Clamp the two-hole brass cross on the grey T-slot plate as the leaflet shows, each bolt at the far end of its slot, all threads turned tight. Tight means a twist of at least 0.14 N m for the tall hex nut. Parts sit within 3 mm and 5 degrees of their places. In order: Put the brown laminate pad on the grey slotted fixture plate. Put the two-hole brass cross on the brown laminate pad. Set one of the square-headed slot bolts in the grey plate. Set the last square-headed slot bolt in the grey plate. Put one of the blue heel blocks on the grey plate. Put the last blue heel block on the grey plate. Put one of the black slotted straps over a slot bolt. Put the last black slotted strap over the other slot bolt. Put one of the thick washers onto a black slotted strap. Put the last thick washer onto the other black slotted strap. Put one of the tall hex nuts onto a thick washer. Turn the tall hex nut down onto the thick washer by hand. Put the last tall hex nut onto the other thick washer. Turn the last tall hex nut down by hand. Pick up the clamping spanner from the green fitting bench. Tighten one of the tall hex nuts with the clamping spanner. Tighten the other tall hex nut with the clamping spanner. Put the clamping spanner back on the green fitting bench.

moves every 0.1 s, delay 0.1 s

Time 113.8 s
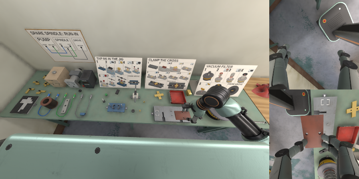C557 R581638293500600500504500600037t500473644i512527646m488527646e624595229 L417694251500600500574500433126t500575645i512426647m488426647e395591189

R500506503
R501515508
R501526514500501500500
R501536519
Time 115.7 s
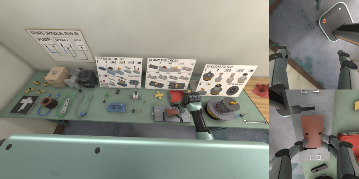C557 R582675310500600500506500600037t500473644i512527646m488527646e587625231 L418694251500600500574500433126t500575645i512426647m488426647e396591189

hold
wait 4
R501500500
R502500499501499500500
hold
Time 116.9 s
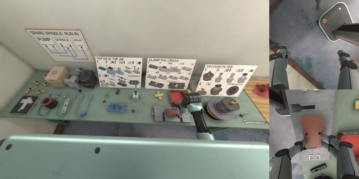C557 R583676310500600501505499600037t500473644i512527646m488527646e588624231 L418694251500600500574500433126t500575645i512426647m488426647e396591189

R500504500
R500504500
R500505500
R500505500
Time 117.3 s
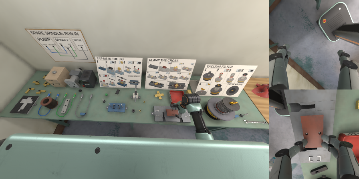C557 R583678310500600500505500600037t500473644i512527646m488527646e587625231 L418694251500600500574500433126t500575645i512426647m488426647e396591189

R500505500
R500505500
R500505500
R500504500
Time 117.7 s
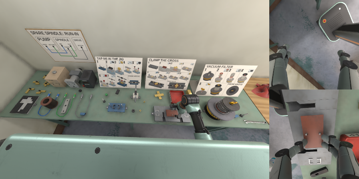C557 R583680310500600500505500600037t500473644i512527646m488527646e586625230 L418694251500600500574500433126t500575645i512426647m488426647e396591189

R500503500
R500502500
R500502500
R500499500
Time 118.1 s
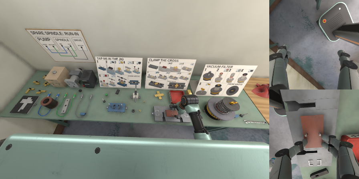C557 R583682310500600500505500600037t500473644i512527646m488527646e585625231 L418694251500600500574500433126t500575645i512426647m488426647e396591189

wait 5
R501500500
Rt500511497i500492498m500492498
Rt500497500i500503500m500503500
Rt500488501i500510501m500510501
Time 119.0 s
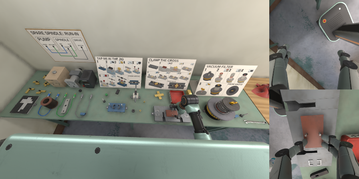C557 R583682310500600500505500600037t500473644i512527646m488527646e585625230 L418694251500600500574500433126t500575645i512426647m488426647e396591189

Rt500486501i500512501m500512501
R500500499t500487501i500509500m500508500
Rt500494500i500503500
Rt500499500m500501500
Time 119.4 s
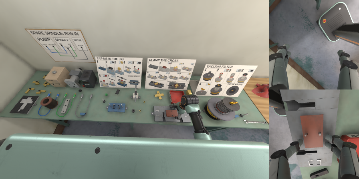C557 R583682310500600500505500600061t500460645i512538647m488538647e585625230 L418694251500600500574500433126t500575645i512426647m488426647e396591189

Rt500502500
Rt500502500
R500499500
R500495500
R500491500
R500488499
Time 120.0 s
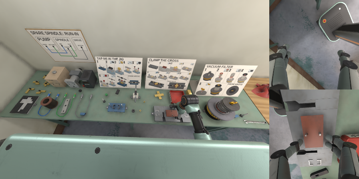C557 R583681310500600500505500600061t500461645i512538647m488538647e585625230 L418694251500600500574500433126t500575645i512426647m488426647e396591189

R500487500
R500488500
R500491500
hold
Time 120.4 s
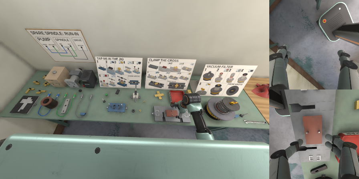C557 R583676310500600501505499600061t500461645i512538647m488538647e587624231 L418694251500600500574500433126t500575645i512426647m488426647e396591189

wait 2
Ri500501500
Rt500494502i500506501m500506501
Rt500486503i500518502m500518502
Rt500470501i500524501m500524501
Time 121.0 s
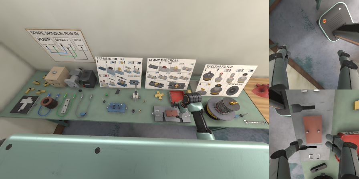C557 R583675310500600500505500600068t500457647i512542648m488542647e588624231 L418694251500600500574500433126t500575645i512426647m488426647e396591189

Rt500473499i500524499m500523499
Rt500480497i500520498m500519498
Rt500492498m500512498
Rt500496499
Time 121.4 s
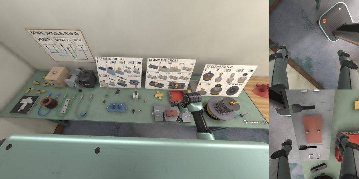C557 R583675310500600500505500600126t500427646i512571647m488570647e588624231 L418694251500600500574500433126t500575645i512426647m488426647e396591189

Rt500499499
R500499500500499500500t500505500i500495500m500495500
R498498504500496500500t500512500i500488500m500488500
R496497509500492500500t500512500m500488500
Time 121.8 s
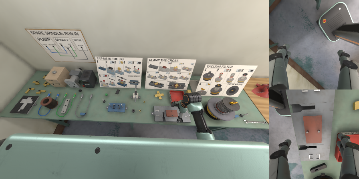C557 R583675310500600500504500600124t500429646i512570647m488570647e588624231 L418694251500600500574500433126t500575645i512426647m488426647e396591189

R493496515500487500500t500509499i500490499m500489499
R489494521500483500500t500507499i500490499m500489499
R487493526500478500500t500505500i500489500m500489500
R485492530500474500500t500506500i500488500m500487499
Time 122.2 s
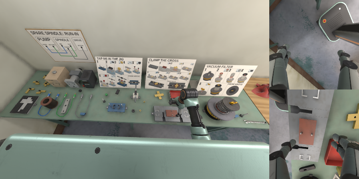C557 R579673318500600500482500598096t500441645i512556647m488554646e582626238 L418694251500600500574500433126t500575645i512426647m488426647e396591189

R483491532500472500500t500507500i500488497m500487494
R484491531500472499500t500508500i500488493m500488490
R485492530500472499500t500508500m500494493
R485492529500474500500t500509497i500495493m500497495
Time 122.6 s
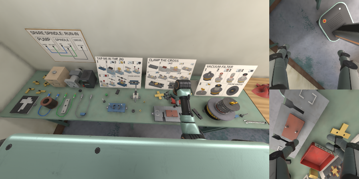C557 R572669332500600500443500582072t500450646i512540642m488537639e571627252 L418694251500600500574500433126t500575645i512426647m488426647e396591188

R487493524500478500500t500509493i500497495
R490494519501483500500t500509490
R494496512501488500500t500506500i500496498m500496499
R497498506500493500500t500499502i500501500m500501500
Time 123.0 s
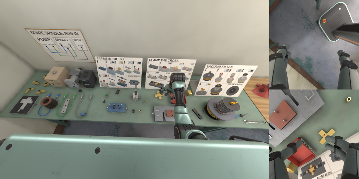C557 R567667342500600500421500561057t500462638i512536636m488536636e564625263 L418694251500600500574500433126t500575645i512426647m488426647e396591188

R499498503t500501497i500501500m500501500
Rt500505497i500497499m500497499
Rt500501496i500501500m500501500
Rt500499498
hold
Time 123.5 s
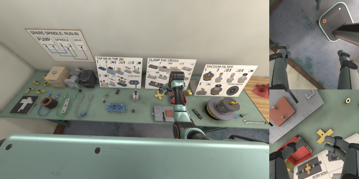C557 R567667343500600500418500558052t500465637i512534635m488534635e563624266 L418694251500600500574500433126t500575645i512426647m488426647e396591188

hold
B501501500
B504508498
B509516495
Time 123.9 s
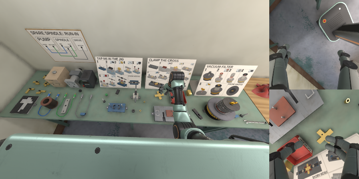C557 R566667343500600500418500558056t500463635i512536636m488536636e563624266 L417694251500600500574500433126t500575645i512426647m488426647e396591188

R498499500500499500500 B510518494
B506510497
R499500500
hold
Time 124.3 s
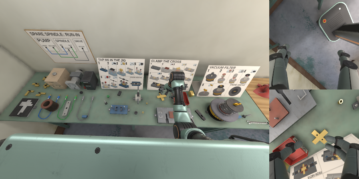C557 R568667343501600500418501557056t500463635i512536636m488536636e566624264 L419694250501600499574499433126t500575645i512426647m488426647e399591187

hold
hold
hold
hold
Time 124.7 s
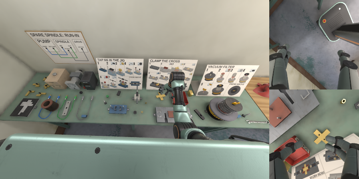C557 R566667344500600500418500557056t500463635i512536636m488536636e562624266 L417693251500600500574500433126t500575645i512426647m488426647e395591189

hold
hold
hold
hold
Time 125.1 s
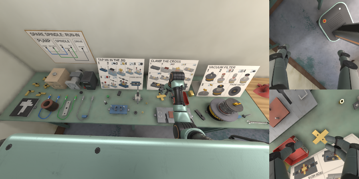C557 R567667343500600500418500557056t500463635i512536636m488536636e564624265 L418694251500600500574500433126t500575645i512426647m488426647e396591188

R501504499e500505500 L501504499e500505500
R500511499e500512500 L500512499e500512500
R500516499e500518500 L500517500e499517500
R500516499e500517500 L500516500e499517500
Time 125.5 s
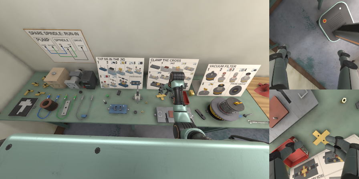C557 R567667343500600500418500557056t500463635i512536636m488536636e563623266 L418694251500600500574500433126t500575645i512426647m488426647e396591188

R500510499e500511500 L500509499e499510500
hold
L501500499
hold
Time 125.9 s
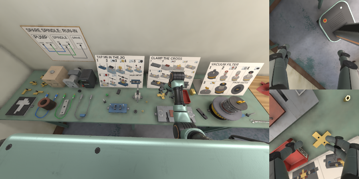C557 R567667343500600500418500557056t500463635i512536636m488536636e563624265 L418694251500600500574500433126t500575645i512426647m488426647e396591188

hold
hold
R499505505
R497512512
R494518519
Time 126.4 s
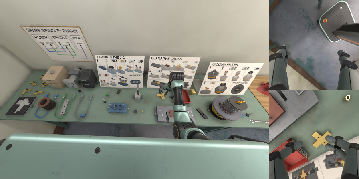C557 R566668344500600500418500557056t500463635i512536636m488536636e563624266 L418694251500600500574500433126t500575645i512426647m488426647e396592188

R493520523
R495518519
R497514512
R498511505
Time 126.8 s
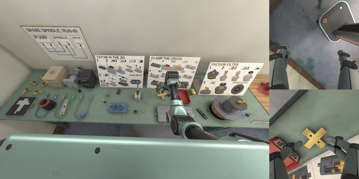C557 R564676353500600499418501557056t500463635i512536636m488536636e561620274 L418694251500600500574500433126t500575645i512426647m488426647e396592188

R500508501
R501504499
hold
hold
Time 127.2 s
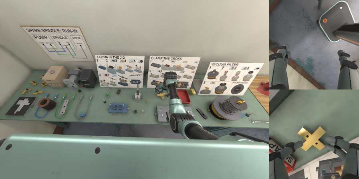C557 R563680355500600500418500557056t500463635i512536636m488536636e560619275 L418694251500600500574500433126t500575645i512426647m488426647e396592188

hold
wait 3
R500501499
R500503499
R500503499
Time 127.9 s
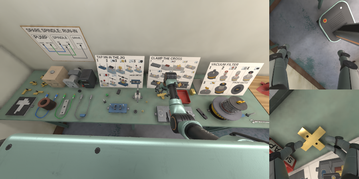C557 R563681355500600500418500557056t500463635i512536636m488536636e561619275 L418694251500600500574500433126t500575645i512426647m488426647e396592188

R500503499
R500504499
R501504499
R501504499
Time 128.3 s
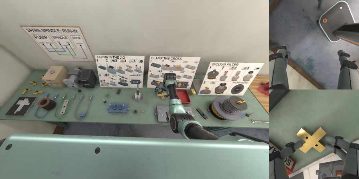C557 R563683355500600500418500557056t500463635i512536636m488536636e560619275 L418694251500600500574500433126t500575645i512426647m488426647e396592188

R501504499
R500504499
R500503500
R500503500
